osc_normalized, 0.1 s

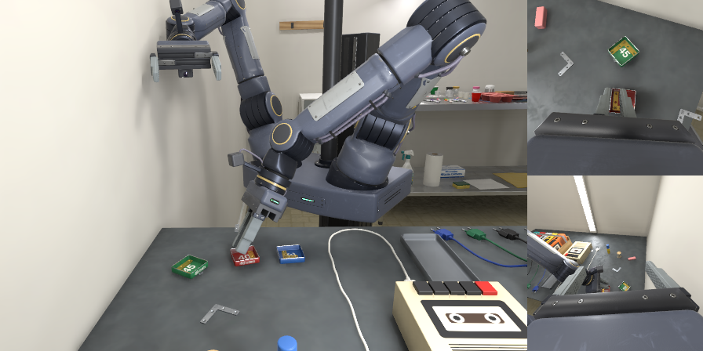R 471 -34 354, 53 75 -39, 82 -57 1, 110. L 500 122 40, 51 -17 -84, -52 -84 -14, 16. Camera 928 558 379, -72 -62 -31, -65 76 -3

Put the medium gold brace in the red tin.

[0.000, 0.000, 0.000, 0.000, 0.000, 0.000, -1.00, -0.034, 0.003, 0.113, -0.009, 0.051, 0.037, 0.09]
